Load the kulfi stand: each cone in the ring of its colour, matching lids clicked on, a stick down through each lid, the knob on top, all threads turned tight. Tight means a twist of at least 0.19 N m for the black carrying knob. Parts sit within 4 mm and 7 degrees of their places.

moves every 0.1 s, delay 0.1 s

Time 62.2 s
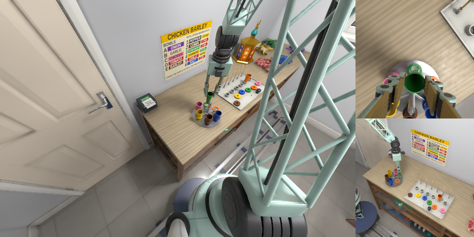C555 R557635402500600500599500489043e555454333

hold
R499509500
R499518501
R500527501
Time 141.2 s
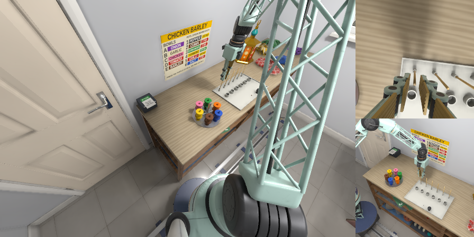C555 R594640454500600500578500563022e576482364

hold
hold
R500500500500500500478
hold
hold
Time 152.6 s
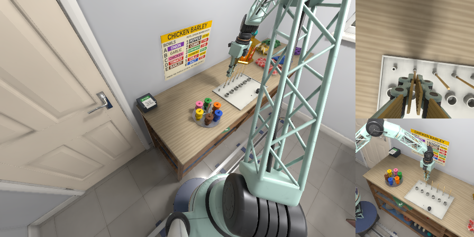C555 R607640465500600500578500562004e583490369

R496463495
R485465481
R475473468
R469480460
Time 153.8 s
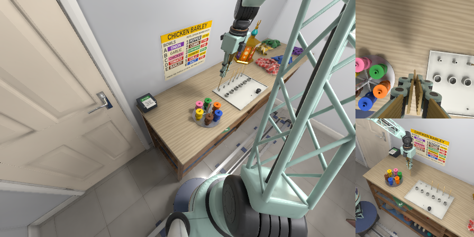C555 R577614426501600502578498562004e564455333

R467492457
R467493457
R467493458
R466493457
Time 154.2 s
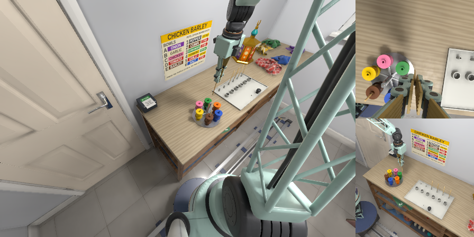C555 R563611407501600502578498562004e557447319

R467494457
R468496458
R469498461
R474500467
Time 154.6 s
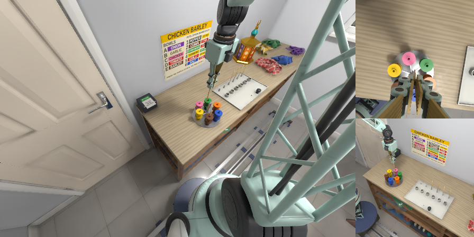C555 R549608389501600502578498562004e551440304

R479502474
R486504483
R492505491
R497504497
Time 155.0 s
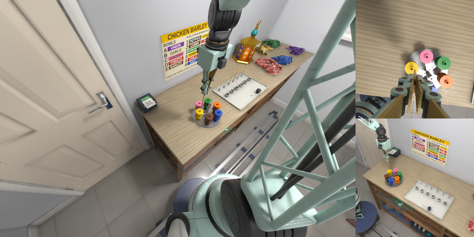C555 R539609377501600501578498562004e547437297

hold
hold
R500500500
hold
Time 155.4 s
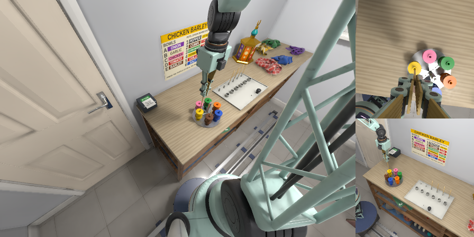C555 R539610376500600500578500563004e547438298

R500503500
R500507500
R499511500
R499512500
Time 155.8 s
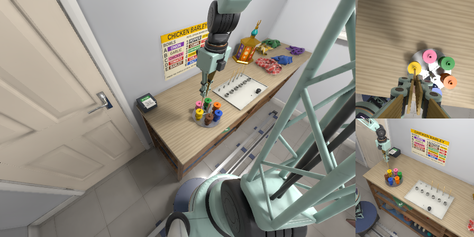C555 R539611376500600500578500563004e547438299

R500513500
R500514500
R500517500
R500522500
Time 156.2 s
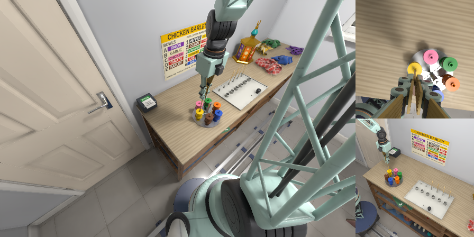C555 R538617376500600500578500563004e546440304

R500527500
R500530500
R500530500
R500528500
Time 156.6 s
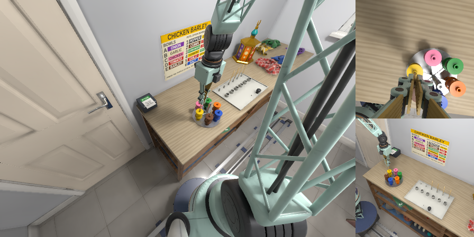C555 R538628376500600499578500563004e545444314

R500522500
R500516500
R500508499
R500503500
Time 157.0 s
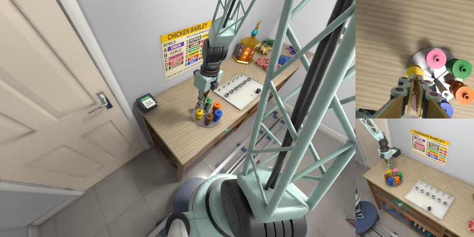C555 R538638376500600500578500562004e544449323

hold
hold
R500500500500500500516
hold
hold
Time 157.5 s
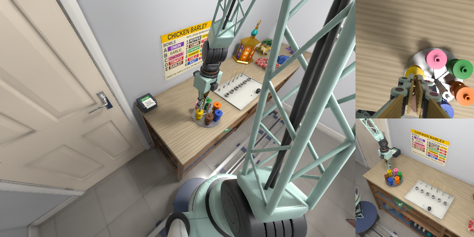C555 R538639376500600500578500563004e544449323

hold
hold
hold
hold
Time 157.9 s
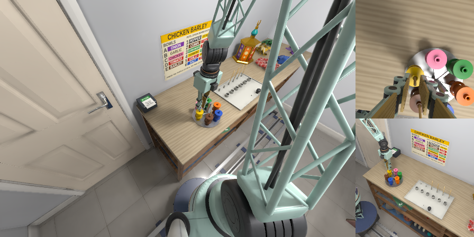C555 R538639376500600500578500563022e544449323

hold
R500491500
R501482501
R505473505
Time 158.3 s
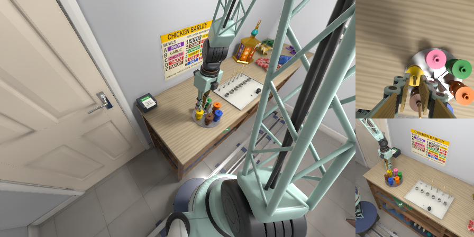C555 R538637376500600500578500563022e544448322

R511470513
R521475525
R529484536
R534493542
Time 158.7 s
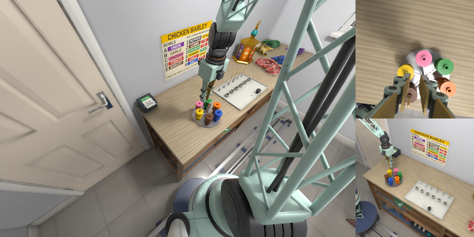C555 R545625384500600500578500563022e548444315

R536495543
R536497543
R536499543
R536501543
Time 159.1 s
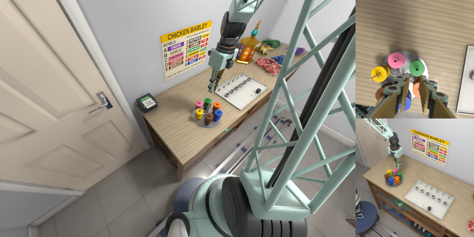C555 R559623402499600499578502563022e556449324

R535501543
R535502544
R536502543
R536503543
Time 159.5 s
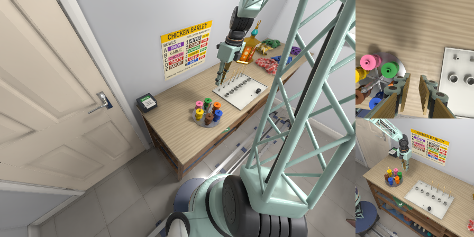C555 R574623420499600499578502562022e564456335

R536504543
R536504543
R536503543
R535503543
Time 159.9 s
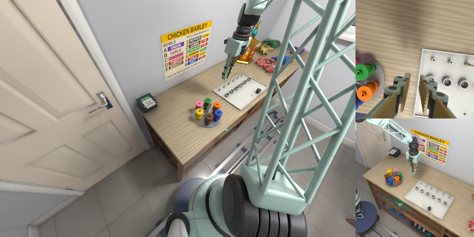C555 R589624438499600498578502562022e572466347

R536504543
R536505543
R535505543
R534506542
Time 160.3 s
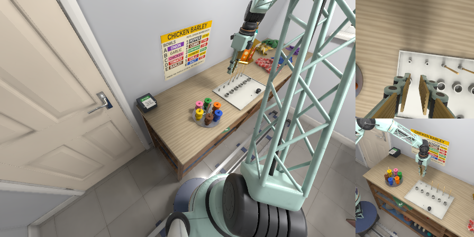C555 R604625457499600498578502563022e580478359

R532506539
R528506533
R522506527
R515506519
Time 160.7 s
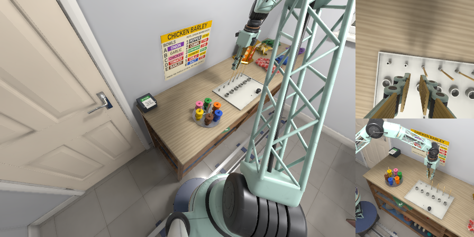C555 R616626470499600498578502563022e588491369

R509505512
R504503505
R501501502
hold
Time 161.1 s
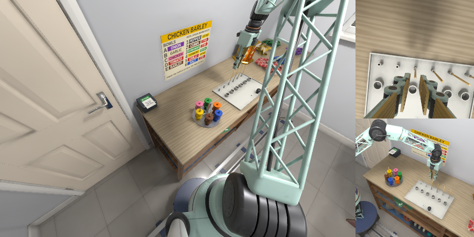C555 R620628476499600499578501563022e590497373

hold
R500509500
R501517500
R501525500
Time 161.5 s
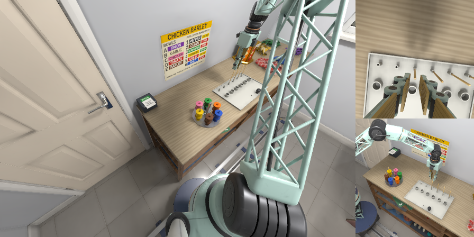C555 R620631476500600500578500563022e590497373

R501524500
R500520500
R500513500
R500505500
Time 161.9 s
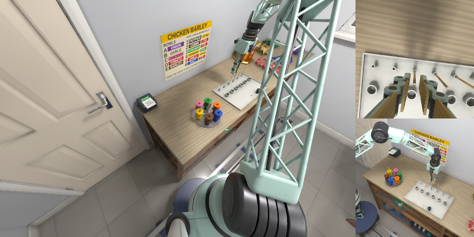C555 R620640476500600500578500563022e591501375

R500501500
hold
R500500500500500500478
hold
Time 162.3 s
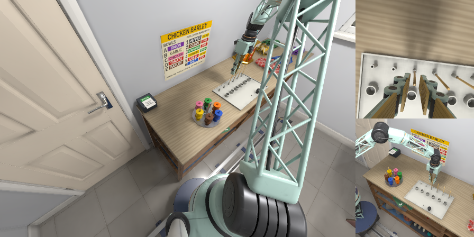C555 R620641476500600500578500563022e591501376

hold
hold
hold
hold
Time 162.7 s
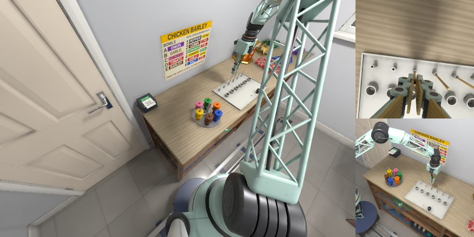C555 R620641476500600500578500563004e591502376

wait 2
R500491500
R499481499
R498469498
R495464495
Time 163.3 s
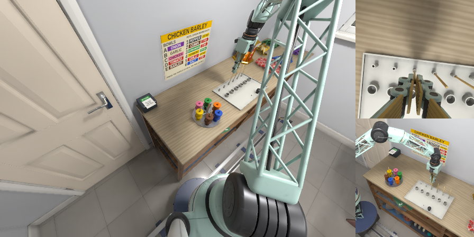C555 R620637476500600500578500563004e591500375

R483467483
R470474470
R463481463
R462485462
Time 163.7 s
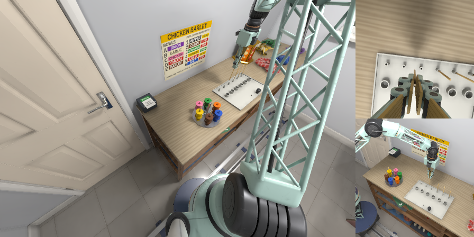C555 R613624469500600501578499562004e585487366

R463489462
R462490461
R462491461
R461492461
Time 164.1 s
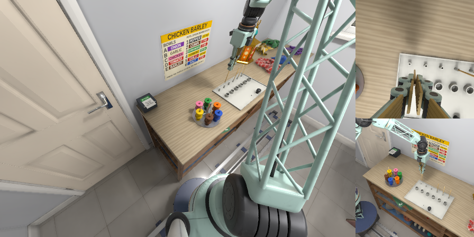C555 R597618453501600502578498562004e576471353

R461493461
R461492461
R462493461
R462493461
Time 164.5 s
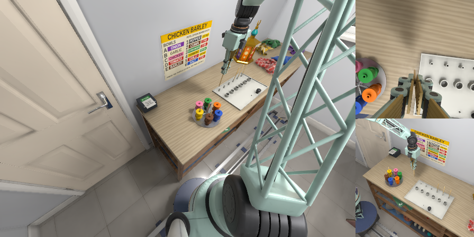C555 R581615436501600502578498562004e566460340

R462494462
R461494461
R461494461
R461494461
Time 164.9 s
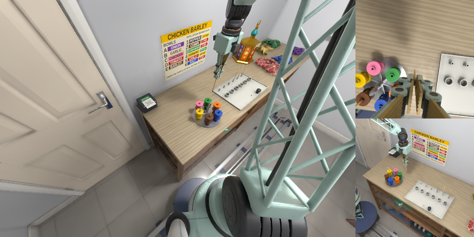C555 R564612419501600502578498562004e558451327

R462495463
R464496465
R470498469
R476499476
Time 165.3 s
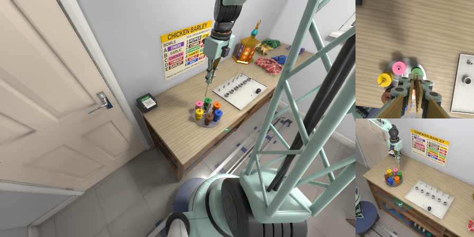C555 R548610402501600502578498562004e550445315

R483501484
R490502491
R496502496
hold
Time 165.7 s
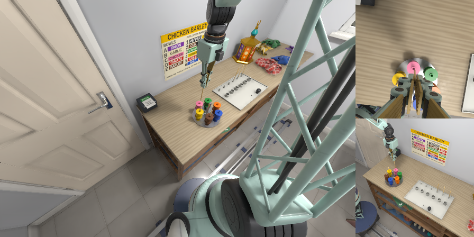C555 R540610395501600501578499563004e547442310

hold
hold
R499505501
R499510502
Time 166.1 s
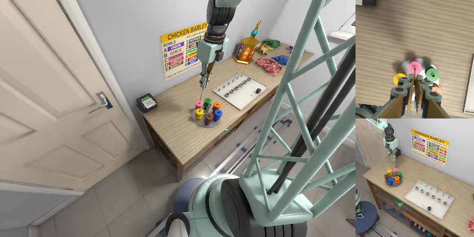C555 R540610394500600500578500562004e547443310

R500513502
R500512500
R500513500
R500515500
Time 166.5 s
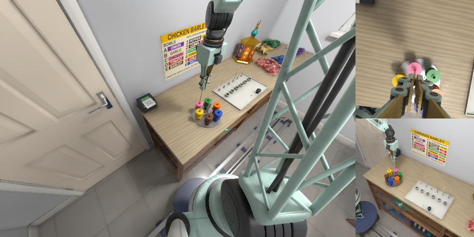C555 R540615395500600500578500563004e547444314

R500520500
R500525500
R500529500
R500530500
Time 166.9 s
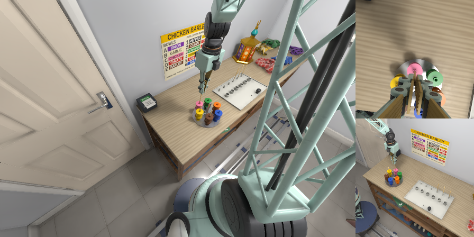C555 R540623395500600500578500563004e546447321

R500528500
R500526500
R500519499
R500513500
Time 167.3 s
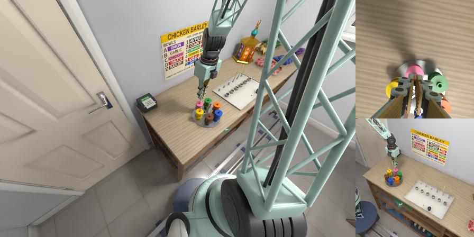C555 R540636395500600499578500563004e546453330

hold
R500502500
hold
hold
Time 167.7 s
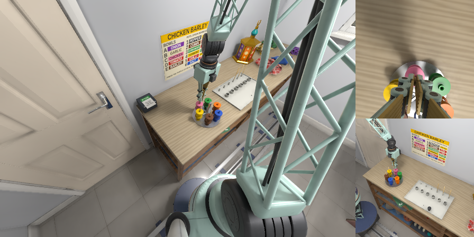C555 R540639395500600500578500563004e545454333

R500500500500500500516
hold
hold
hold
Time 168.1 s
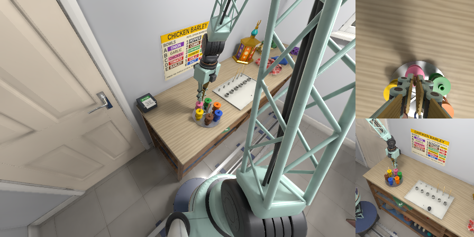C555 R540639395500600500578500563007e545454333

hold
hold
hold
hold
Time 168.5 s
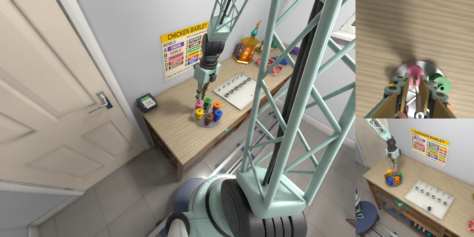C555 R540639395500600500578500563022e545454333

hold
hold
hold
R500491500
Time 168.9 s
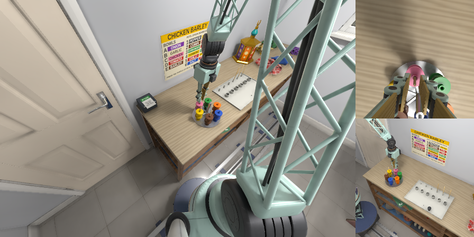C555 R540639395500600500578500563022e545454333

R501481501
R506472505
R513470513
R524476524
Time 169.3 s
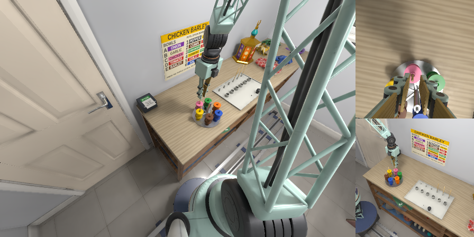C555 R541632396500600501578500563022e546451327

R534484534
R539492540
R541495539
R540498539
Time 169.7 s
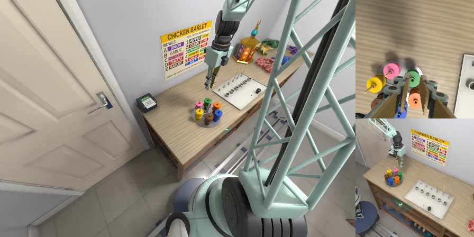C555 R556624410499600499578501563022e554452329

R541500540
R541501540
R541501539
R540501539
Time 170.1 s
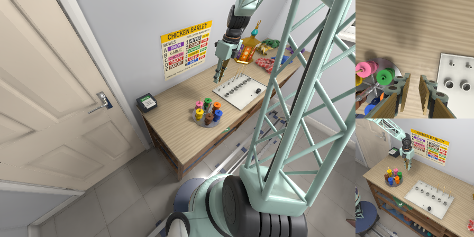C555 R573623427498600499578502563022e563459339

R540502540
R541504540
R541504540
R540503540
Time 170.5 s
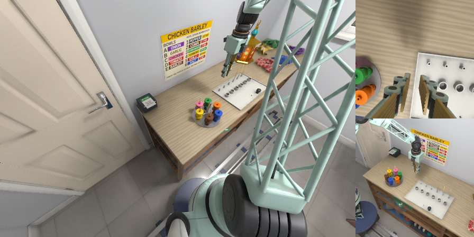C555 R590624444499600498578502562022e572468350

R540503540
R541504539
R541505539
R540505540
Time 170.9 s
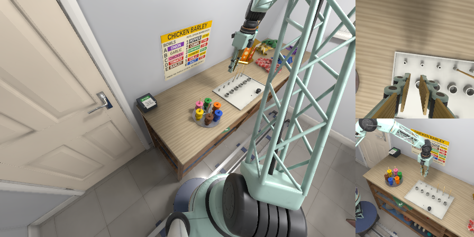C555 R607624461499600498578502563022e581480361

R540505540
R539506539
R537506536
R532506532
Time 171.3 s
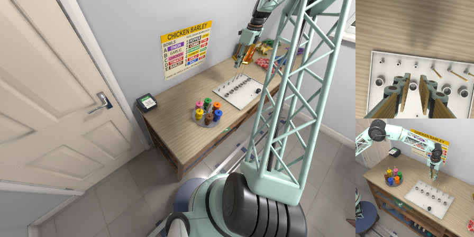C555 R623626477499600498578502563022e591496372

R526506525
R517506518
R510506511
R505504505
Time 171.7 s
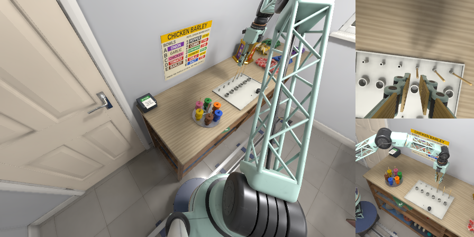C555 R633628487499600499578502563022e597510380

hold
hold
hold
R500508501
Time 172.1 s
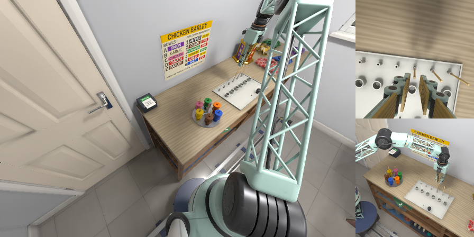C555 R634628487500600500578500563022e598511380

R499517500
R499524500
R500524500
R501519500
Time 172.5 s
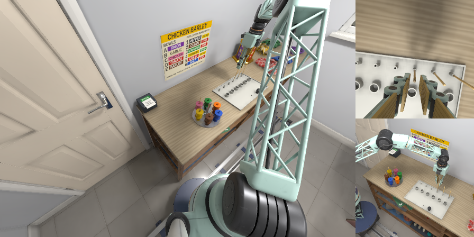C555 R634636488500600500578500563022e598513381

R500513500
hold
R500502500
hold
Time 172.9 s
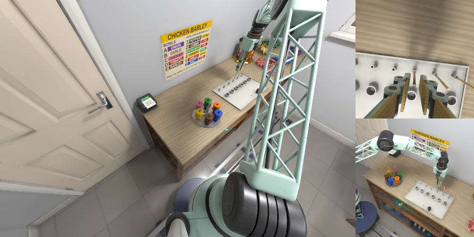C555 R634641487500600500578500563022e599515382

R500500500500500500478
hold
hold
hold
hold
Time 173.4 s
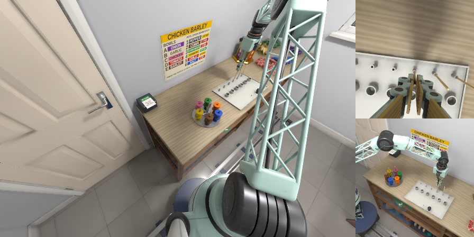C555 R634641488500600500578500563005e598515382

hold
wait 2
R500491500
R500481499
R499468497
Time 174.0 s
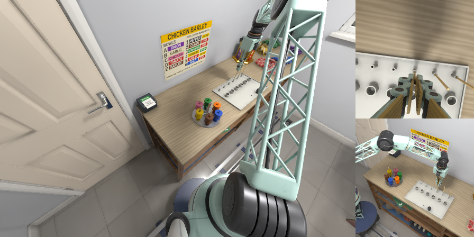C555 R634640487500600500578500563004e598515382

R496462492
R487467477
R478475462
R474483454
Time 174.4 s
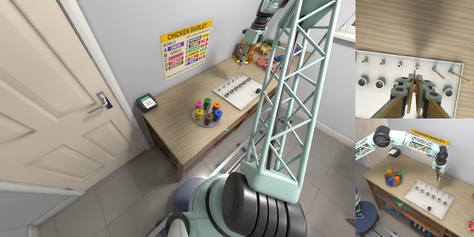C555 R631626483500600501578500562004e596504376

R473486452
R473489451
R472490451
R472491451
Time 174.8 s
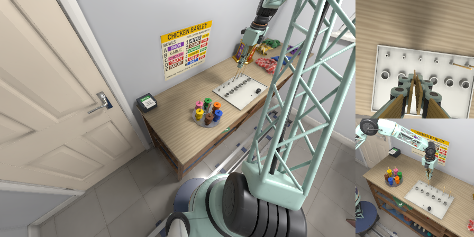C555 R620620462501600503578498562004e588481360

R473492452
R473493452
R473493452
R472493452
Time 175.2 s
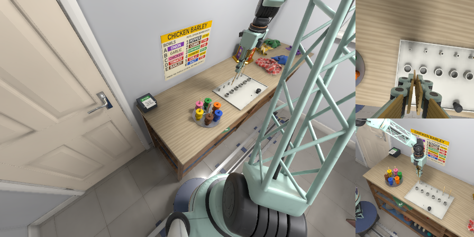C555 R608616441501600502578498563004e581466345

R472493451
R473494451
R473494451
R472494452
